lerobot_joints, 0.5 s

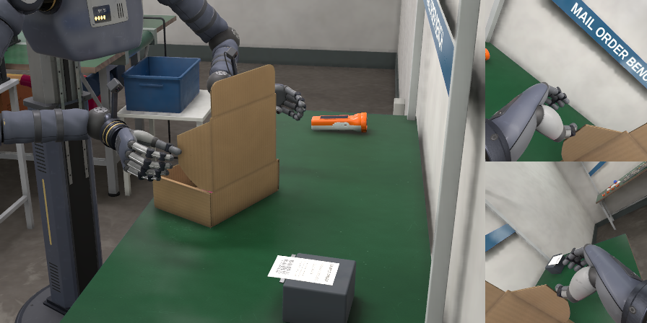R joints 9 46 -55 120 130 70 -8, 506 -201 951, 88 43 -21, 45 -89 5, 44, tips 15 19 124, 21 78 125, 4 78 126, -13 79 122, -28 81 109. L joints 8 48 -51 119 131 64 -6, 517 216 950, 86 -46 -21, -48 -88 -4, 45, tips 15 -18 124, 21 -78 126, 4 -79 125, -12 -79 122, -28 -81 109. Torso joints 750. Base. Camera 1456 -1183 1478, -57 73 -37, 79 61 -1
{"right_j1.pos": 9.0, "right_j2.pos": 46.3, "right_j3.pos": -55.1, "right_j4.pos": 120.4, "right_j5.pos": 129.6, "right_j6.pos": 69.6, "right_j7.pos": -7.6, "right_grip.pos": 46, "right_thumb_x.pos": 14.9, "right_thumb_y.pos": 19.3, "right_thumb_z.pos": 124.3, "right_index_x.pos": 21.2, "right_index_y.pos": 78.4, "right_index_z.pos": 125.1, "right_middle_x.pos": 3.8, "right_middle_y.pos": 78.3, "right_middle_z.pos": 125.5, "right_ring_x.pos": -12.5, "right_ring_y.pos": 78.6, "right_ring_z.pos": 121.6, "right_little_x.pos": -27.5, "right_little_y.pos": 80.9, "right_little_z.pos": 109.2, "left_j1.pos": 7.6, "left_j2.pos": 48.3, "left_j3.pos": -51.1, "left_j4.pos": 119.1, "left_j5.pos": 130.9, "left_j6.pos": 63.8, "left_j7.pos": -6.5, "left_grip.pos": 47, "left_thumb_x.pos": 15.0, "left_thumb_y.pos": -18.0, "left_thumb_z.pos": 123.9, "left_index_x.pos": 20.8, "left_index_y.pos": -77.9, "left_index_z.pos": 125.6, "left_middle_x.pos": 3.9, "left_middle_y.pos": -78.7, "left_middle_z.pos": 125.5, "left_ring_x.pos": -12.5, "left_ring_y.pos": -78.6, "left_ring_z.pos": 121.9, "left_little_x.pos": -28.0, "left_little_y.pos": -80.9, "left_little_z.pos": 109.3, "t1.pos": 750.2, "forward.pos": 0.0, "left.pos": 0.0, "turn_left.pos": 0.0}

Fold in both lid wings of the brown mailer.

{"right_j1.pos": 10.2, "right_j2.pos": 49.6, "right_j3.pos": -57.5, "right_j4.pos": 123.7, "right_j5.pos": 132.3, "right_j6.pos": 62.1, "right_j7.pos": -10.6, "right_grip.pos": 54, "right_thumb_x.pos": 14.9, "right_thumb_y.pos": 12.1, "right_thumb_z.pos": 124.2, "right_index_x.pos": 21.2, "right_index_y.pos": 78.4, "right_index_z.pos": 125.1, "right_middle_x.pos": 3.8, "right_middle_y.pos": 78.9, "right_middle_z.pos": 125.5, "right_ring_x.pos": -12.3, "right_ring_y.pos": 78.1, "right_ring_z.pos": 121.2, "right_little_x.pos": -27.6, "right_little_y.pos": 81.2, "right_little_z.pos": 108.7, "left_j1.pos": 8.8, "left_j2.pos": 51.1, "left_j3.pos": -54.8, "left_j4.pos": 122.9, "left_j5.pos": 132.6, "left_j6.pos": 59.1, "left_j7.pos": -9.2, "left_grip.pos": 53, "left_thumb_x.pos": 15.3, "left_thumb_y.pos": -13.1, "left_thumb_z.pos": 125.1, "left_index_x.pos": 20.8, "left_index_y.pos": -78.1, "left_index_z.pos": 125.6, "left_middle_x.pos": 3.9, "left_middle_y.pos": -78.7, "left_middle_z.pos": 125.4, "left_ring_x.pos": -12.6, "left_ring_y.pos": -78.4, "left_ring_z.pos": 121.8, "left_little_x.pos": -28.0, "left_little_y.pos": -80.8, "left_little_z.pos": 109.3, "t1.pos": 749.7, "forward.pos": 0.0, "left.pos": 0.0, "turn_left.pos": 0.0}
